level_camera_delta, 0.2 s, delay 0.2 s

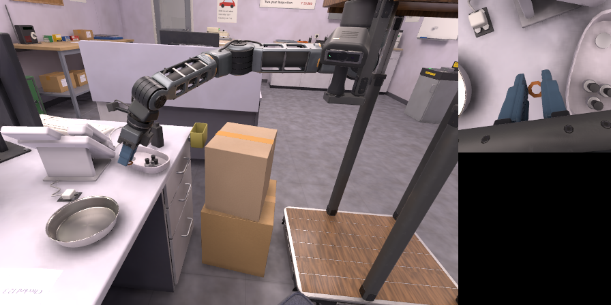R -297 367 605, -44 90 1, 7 3 100, 21. Camera 452, 2 48 88, 100 -4 0

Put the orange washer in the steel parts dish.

R499501398499465507492
